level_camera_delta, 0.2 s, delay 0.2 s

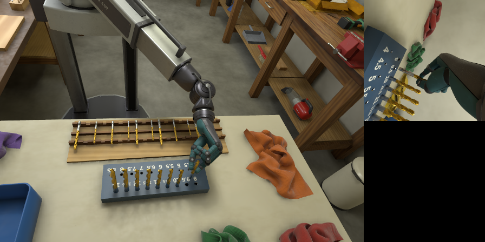R 120 545 300, -53 37 -76, 82 3 -57, 0, tips 21 38 123, 21 58 122, 6 29 74, -9 26 81, -17 28 71. Base. Camera 1468, 11 75 65, 99 -15 0

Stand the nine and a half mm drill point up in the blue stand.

R498501498494503502500t500511496i499492498m500500500r500500500l500500500 B500500500
